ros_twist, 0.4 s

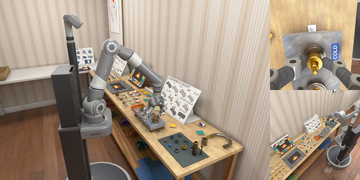R 490 57 104, -5 -1 -100, -99 -16 5, 23, tips 0 -25 176, 30 95 176, 0 21 178, -30 99 175. Base. Camera 159 -1099 822, 14 91 -39, 99 -16 -1

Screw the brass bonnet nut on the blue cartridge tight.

twist: {linear: {x: 0.000, y: 0.000, z: 0.000}, angular: {x: 0.00, y: 0.00, z: 0.08}}
gripper: {position: 0.025}
thumb: {thumb_x: 0.000, thumb_y: -0.052, thumb_z: 0.018}
index: {index_x: 0.000, index_y: 0.000, index_z: 0.000}
middle: {middle_x: 0.000, middle_y: 0.073, middle_z: 0.029}
ring: {ring_x: 0.000, ring_y: 0.000, ring_z: 0.000}
cmd_vel: {linear: {x: 0.000, y: 0.000}, angular: {z: 0.000}}
